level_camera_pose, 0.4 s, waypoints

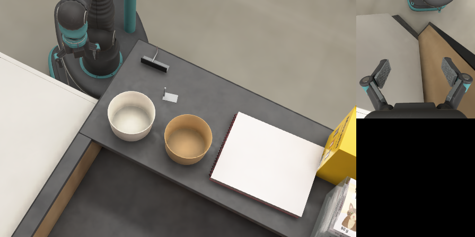R -174 1461 864, 0 100 0, 95 0 32, 96. Camera 2388, 8 90 42, 100 -9 0
R457865466500600500595500532096

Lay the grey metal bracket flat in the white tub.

R463853464508599486599491492096
